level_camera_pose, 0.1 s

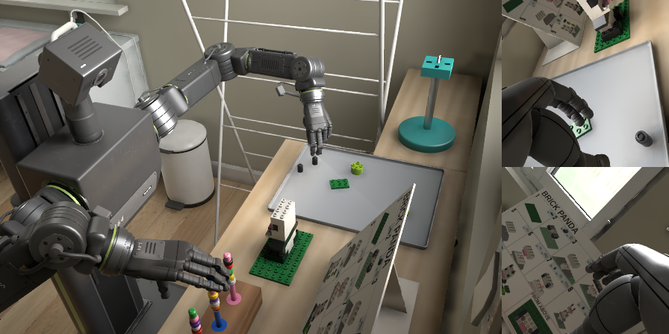R -128 568 461, 34 94 1, 94 -34 3, 81, tips 13 -10 103, 18 89 104, 3 90 105, -11 90 102, -24 88 86. L 104 767 1062, -1 100 -1, -16 0 99, 41, tips 12 -12 104, 20 -66 105, 5 -66 105, -8 -34 55, -18 -33 50. Base. Camera 854, -5 61 79, 100 8 0
R468642365534594501594466503081t500500500i500500500m500500500r500500500l500500500 L526692516499600499484500599041t500500500i500500500m500500500r500500500l500500500 B500500500

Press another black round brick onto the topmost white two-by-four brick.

L528700523500600500497500600041i500501500r500500499
